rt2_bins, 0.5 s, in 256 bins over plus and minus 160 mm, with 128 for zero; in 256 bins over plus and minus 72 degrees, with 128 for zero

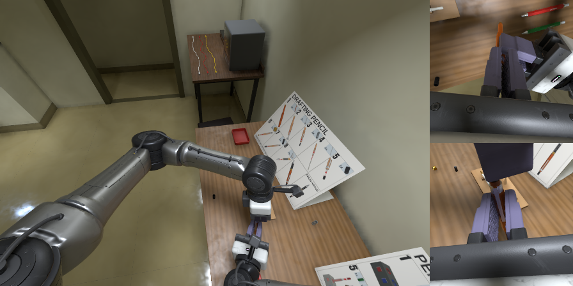R 415 58 139, 92 33 -23, 38 -89 24, 12. L 436 66 189, -12 -31 -94, -82 -51 27, 6. Base. Camera 216 52 751, 46 43 -78, 68 -74 0

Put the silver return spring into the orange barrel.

0 128 128 128 128 128 128 255 128 127 126 128 128 128 199 128 128 128
